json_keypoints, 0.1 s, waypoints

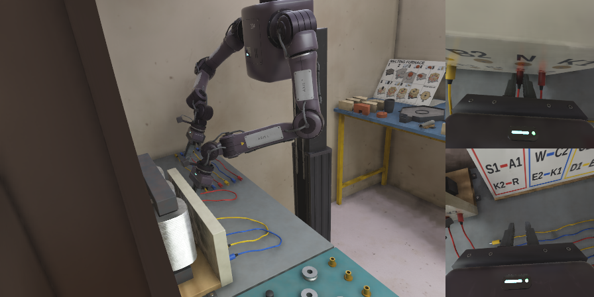R 444 -113 965, 50 0 -87, -1 -100 0, 22. L 485 136 882, 49 7 -87, 13 -99 0, 13. Base. Camera 587 1118 1485, -23 -90 -38, -95 29 -12
{"right": {"points": [384.2, -112.6, 1068.7, 444.3, -91.9, 964.8, 444.0, -134.3, 964.8]}, "left": {"points": [426.0, 128.3, 985.9, 487.6, 119.9, 881.9, 483.2, 152.5, 881.9]}, "base": [0.0, 0.0, 0.000]}

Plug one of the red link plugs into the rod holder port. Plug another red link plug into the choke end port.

{"right": {"points": [384.7, -112.8, 1069.1, 444.0, -91.3, 964.8, 444.1, -134.7, 964.9]}, "left": {"points": [425.5, 128.4, 985.3, 487.5, 115.7, 881.1, 481.5, 158.2, 881.2]}, "base": [0.0, -0.1, 0.001]}
